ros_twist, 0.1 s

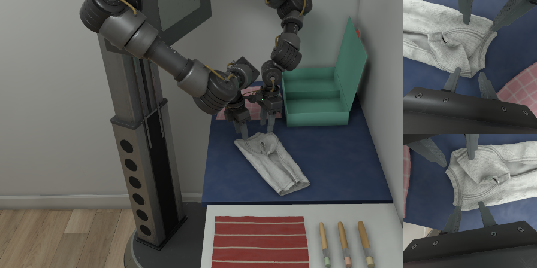R 268 96 64, 9 8 -99, 83 -56 3, 40. L 326 184 60, -5 -12 -99, -82 57 -3, 42. Base. Camera 989 -1163 1093, -48 67 -57, 85 53 -9

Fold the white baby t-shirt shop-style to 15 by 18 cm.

right_twist: {linear: {x: -0.019, y: 0.029, z: -0.047}, angular: {x: -0.04, y: 0.00, z: -0.05}}
right_gripper: {position: 0.040}
left_twist: {linear: {x: -0.009, y: -0.003, z: -0.042}, angular: {x: 0.00, y: 0.00, z: 0.00}}
left_gripper: {position: 0.042}
cmd_vel: {linear: {x: 0.000, y: 0.000}, angular: {z: 0.00}}
